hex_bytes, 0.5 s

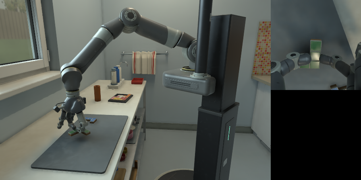R -296 427 852, -1 100 1, -78 -2 63, 16, tips 0 -22 158, 30 103 173, 0 17 161, -30 100 174. Camera 479, 0 26 97, 100 1 0

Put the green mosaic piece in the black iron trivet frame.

7C480B5B57E284C802FD7800800800800800800800800800800800800
